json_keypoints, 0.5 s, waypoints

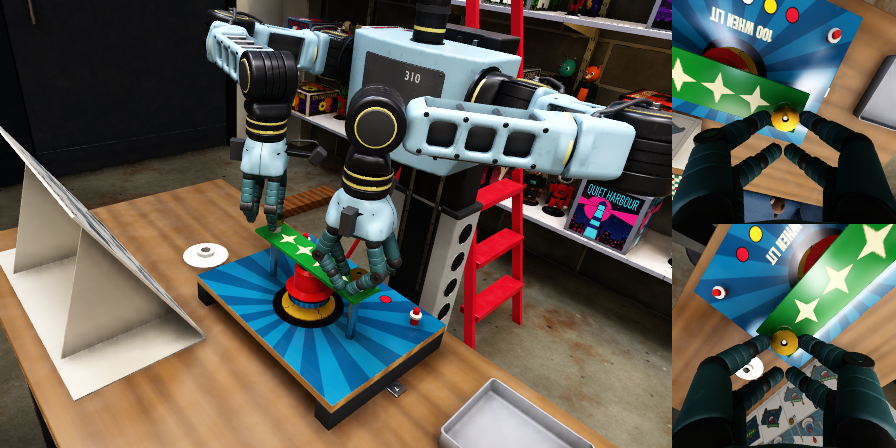R 457 37 167, 0 0 -100, 73 68 0, 26, tips 19 -20 131, 19 21 131, -19 9 127, -19 -8 127. L 461 247 167, 0 0 -100, -32 95 0, 26, tips 19 22 130, 19 -20 130, -19 -10 127, -19 8 126. Base. Camera 850 576 534, -63 -60 -49, -73 68 10
{"right": {"points": [457.0, 37.9, 287.0, 440.0, 21.9, 167.1, 473.3, 53.1, 166.9], "thumb": [18.9, -20.4, 131.2], "index": [18.6, 21.4, 130.7], "middle": [-18.6, 9.0, 127.4], "ring": [-18.6, -8.0, 127.5]}, "left": {"points": [461.7, 247.2, 287.3, 454.0, 269.0, 167.3, 468.9, 225.3, 167.3], "thumb": [18.5, 22.0, 130.5], "index": [18.6, -20.4, 130.2], "middle": [-18.6, -9.6, 126.5], "ring": [-18.6, 7.7, 125.8]}, "base": [0.0, 0.0, 0.000]}

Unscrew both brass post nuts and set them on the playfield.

{"right": {"points": [446.0, 33.7, 286.8, 419.1, 29.9, 166.7, 474.1, 36.6, 166.9], "thumb": [18.9, -25.8, 131.3], "index": [18.6, 25.7, 130.8], "middle": [-18.6, 25.1, 131.0], "ring": [-18.6, -24.1, 131.0]}, "left": {"points": [461.2, 235.2, 286.8, 468.9, 261.5, 166.7, 452.4, 208.6, 166.8], "thumb": [18.5, 25.7, 130.6], "index": [18.6, -25.5, 131.4], "middle": [-18.6, -25.1, 131.1], "ring": [-18.6, 24.8, 131.1]}, "base": [-0.1, 0.2, 0.000]}
